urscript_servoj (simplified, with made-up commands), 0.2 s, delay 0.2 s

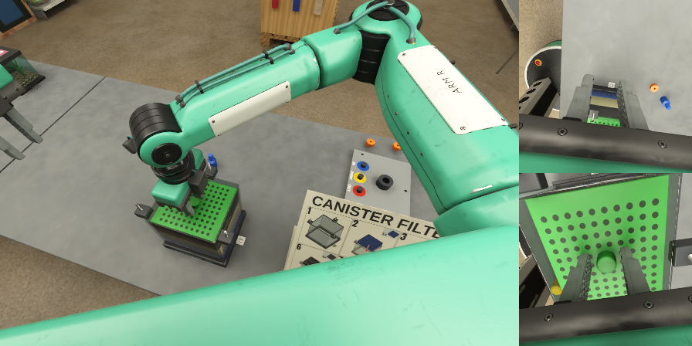R joints 92 7 -99 113 89 -82 43, 390 81 164, -1 -1 -100, 89 -46 0, 34. L joints 112 67 -97 120 -76 98 -65, 471 331 317, -1 0 -100, 88 -48 -1, 28. Torso joints 655. Base. Camera 125 -11 634, 55 -11 -83, -19 -98 0
right: servoj([1.6143, 0.1142, -1.7201, 1.9683, 1.5594, -1.4280, 0.7532])
right: rq_move(176)
left: servoj([1.9509, 1.1684, -1.6954, 2.0921, -1.3275, 1.7019, -1.1391])
left: rq_move(190)
set_torso([0.655])
set_base([0.000, 0.000, 0.0000])

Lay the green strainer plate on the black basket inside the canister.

right: servoj([1.6663, 0.1449, -1.6647, 1.9932, 1.6297, -1.4668, 0.7420])
right: rq_move(101)
left: servoj([1.9516, 1.1682, -1.6949, 2.0931, -1.3268, 1.7025, -1.1378])
set_base([0.000, 0.000, 0.0001])
